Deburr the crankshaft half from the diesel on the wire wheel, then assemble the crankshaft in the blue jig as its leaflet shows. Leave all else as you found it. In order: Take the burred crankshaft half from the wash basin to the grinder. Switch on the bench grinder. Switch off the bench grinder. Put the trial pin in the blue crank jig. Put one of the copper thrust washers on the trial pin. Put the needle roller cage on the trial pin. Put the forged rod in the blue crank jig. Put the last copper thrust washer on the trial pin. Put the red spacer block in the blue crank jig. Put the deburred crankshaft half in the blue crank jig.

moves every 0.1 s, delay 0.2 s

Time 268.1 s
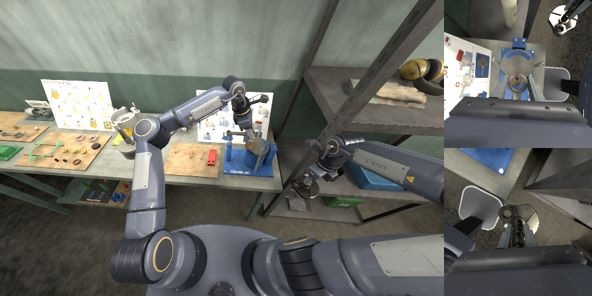C551 R589641320500600500587500549024e596542252 L534619365540592497492500400041e441587335 E504551

hold
hold
hold
hold
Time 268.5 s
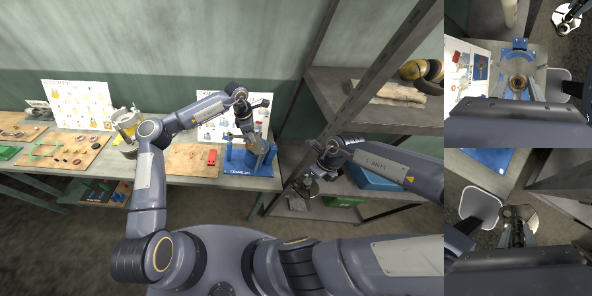C551 R589641319500600500587500549024e597542252 L535623365540591497492500400041e442589336 E504551

hold
hold
hold
L497499499
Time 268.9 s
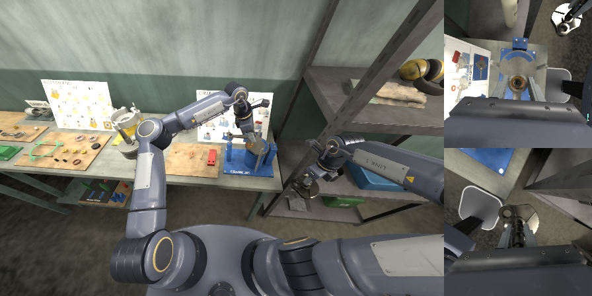C551 R589641320500600500587500549024e596542252 L535623365540591497492500400041e442589336 E504551

hold
hold
hold
hold
